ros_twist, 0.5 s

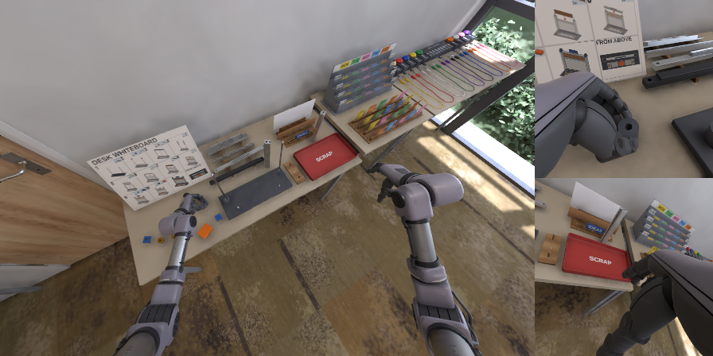R 500 -400 293, 0 0 -100, 100 0 0, 96, tips 15 -12 123, 26 105 124, 5 106 125, -16 106 122, -40 102 103. L 525 327 23, 27 -47 -84, -87 -49 0, 23, tips 15 -26 124, 22 -64 125, 5 -62 125, -11 -40 62, -27 -38 57. Base. Head 0 63. Camera 223 0 891, 45 0 -89, 0 -100 0

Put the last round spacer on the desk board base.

right_twist: {linear: {x: 0.000, y: 0.000, z: 0.000}, angular: {x: 0.00, y: 0.00, z: 0.00}}
right_gripper: {position: 0.096}
right_thumb: {thumb_x: 0.000, thumb_y: 0.000, thumb_z: 0.000}
right_index: {index_x: 0.000, index_y: 0.000, index_z: 0.000}
right_middle: {middle_x: 0.000, middle_y: 0.000, middle_z: 0.000}
right_ring: {ring_x: 0.000, ring_y: 0.000, ring_z: 0.000}
right_little: {little_x: 0.000, little_y: 0.000, little_z: 0.000}
left_twist: {linear: {x: 0.000, y: 0.000, z: 0.059}, angular: {x: 0.00, y: 0.00, z: 0.00}}
left_gripper: {position: 0.007}
left_thumb: {thumb_x: -0.001, thumb_y: -0.004, thumb_z: -0.003}
left_index: {index_x: 0.000, index_y: 0.000, index_z: 0.000}
left_middle: {middle_x: 0.000, middle_y: 0.005, middle_z: -0.002}
left_ring: {ring_x: 0.000, ring_y: -0.002, ring_z: -0.009}
left_little: {little_x: 0.000, little_y: -0.002, little_z: -0.007}
cmd_vel: {linear: {x: 0.000, y: 0.000}, angular: {z: 0.000}}
head: {pan: 0.00, tilt: 0.00}
